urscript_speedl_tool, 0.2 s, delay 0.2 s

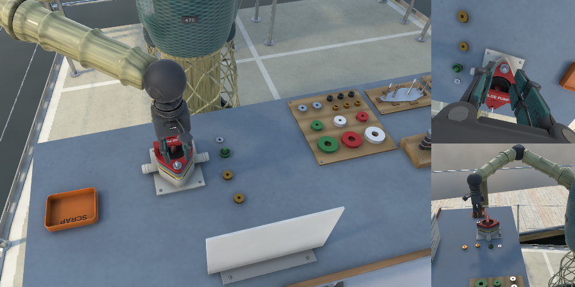R -104 714 545, 0 100 1, -97 0 -23, 36. Base. Camera 879, 0 78 62, 100 0 0

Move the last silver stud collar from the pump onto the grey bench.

speedl(in_tool([0.000, 0.000, 0.000, 0.00, 0.00, 0.00]), a=5)
rq_move(172)
set_base([0.000, 0.000, 0.00])
